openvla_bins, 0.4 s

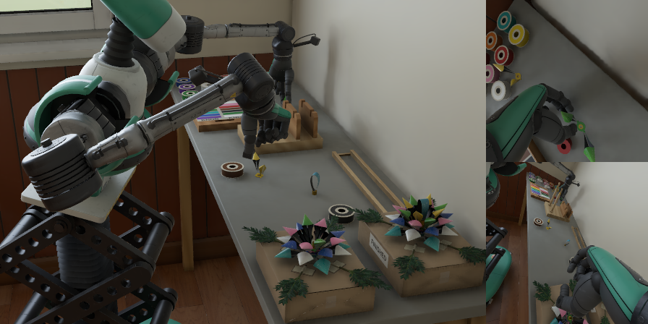R 23 -18 1286, -7 87 50, 36 -44 82, 13, tips 17 27 106, 17 66 108, 6 44 74, -10 40 66, -22 39 59. L 142 -198 2199, 4 99 -14, 8 -15 -99, 21, tips 15 -29 125, 24 -65 126, 6 -65 126, -10 -40 66, -22 -39 59. Base. Camera 774, 0 -91 -42

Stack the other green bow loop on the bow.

128 128 128 128 128 128 34 128 128 128 128 128 128 128 128 128 128 128 128 128 128 128 128 129 128 128 128 128 25 128 122 128 128 134 128 128 132 128 128 128 128 128 128 128 128 128 128
